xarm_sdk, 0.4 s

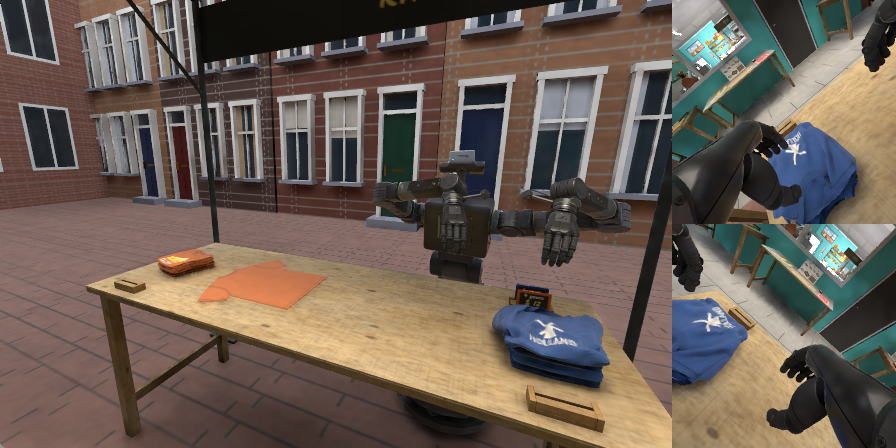R 553 108 252, 7 5 -100, 95 29 9, 55, tips 14 12 124, 21 82 125, 4 82 125, -13 83 121, -28 85 109. L 518 345 253, 8 -7 -99, -100 2 -8, 56, tips 15 -12 124, 21 -82 126, 4 -82 125, -12 -83 122, -28 -85 110. Base. Camera 1552 286 545, -82 -53 -22, -54 84 0
right.set_servo_cartesian([553.0, 107.6, 252.2, 175.1, -1.6, 106.9])
right.set_gripper_position(491)
right.move_thumb(14.4, 11.9, 124.5)
right.move_index(21.4, 82.2, 125.2)
right.move_middle(3.9, 82.3, 125.3)
right.move_ring(-13.0, 82.6, 121.5)
right.move_little(-27.7, 84.9, 109.5)
left.set_servo_cartesian([517.7, 345.3, 252.9, -175.2, -4.0, -91.7])
left.set_gripper_position(493)
left.move_thumb(14.7, -11.6, 124.3)
left.move_index(21.4, -82.1, 125.6)
left.move_middle(4.0, -82.4, 125.3)
left.move_ring(-12.2, -82.9, 121.5)
left.move_little(-27.7, -85.1, 109.5)
base.move(0.0, 0.0, 0.0)

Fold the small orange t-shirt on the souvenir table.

right.set_servo_cartesian([552.9, 107.3, 252.4, 175.0, -1.7, 106.9])
right.set_gripper_position(493)
right.move_thumb(14.6, 11.6, 124.5)
right.move_index(21.3, 82.3, 125.2)
right.move_middle(4.0, 82.4, 125.3)
right.move_ring(-12.9, 82.8, 121.5)
right.move_little(-27.6, 84.9, 109.5)
left.set_servo_cartesian([517.6, 345.0, 253.3, -175.1, -3.9, -91.7])
left.set_gripper_position(494)
left.move_thumb(14.8, -11.5, 124.3)
left.move_index(21.4, -82.3, 125.6)
left.move_middle(4.0, -82.7, 125.3)
left.move_ring(-12.2, -83.1, 121.5)
left.move_little(-27.6, -85.1, 109.5)
base.move(-2.9, -103.2, 1.0)
